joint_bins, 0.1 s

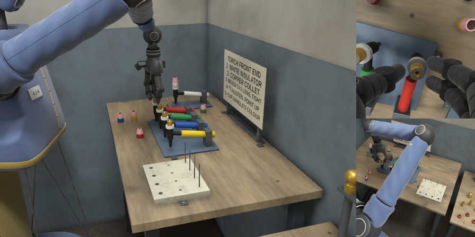R joints 120 1 -100 109 -71 26 81, 557 213 138, 0 0 -100, -47 88 0, 28, tips 0 -26 177, 15 24 178, -15 26 178. Torso joints 537. Base. Camera 731 -1221 611, -5 93 -37, 100 4 -2

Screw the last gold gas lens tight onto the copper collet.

131 127 124 128 133 130 93 47 128 128 128 128 128 128 128 128 128 128 128 128 128
